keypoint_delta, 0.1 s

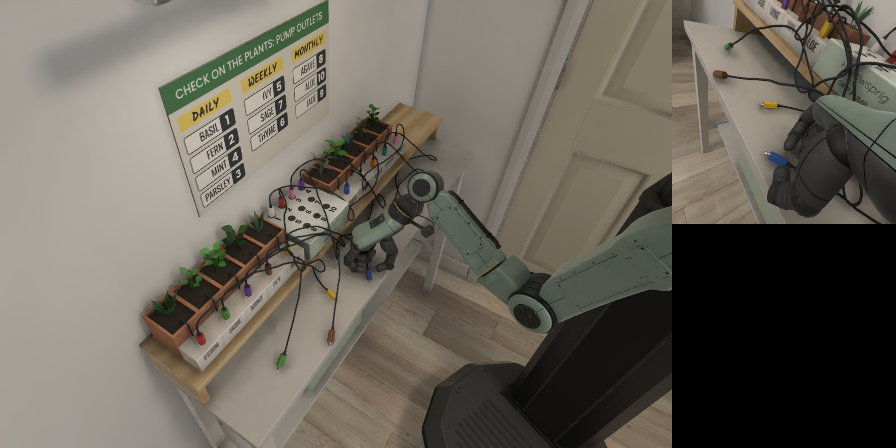R 90 871 677, 2 98 -21, -100 1 -5, 13, tips 22 33 129, 23 79 131, 8 52 89, -13 48 80. Base. Camera 884, 0 72 70, 100 0 0

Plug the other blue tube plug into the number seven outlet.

R496506500498500501507500500t500500500i500500500m500500500r500500500 B500500500
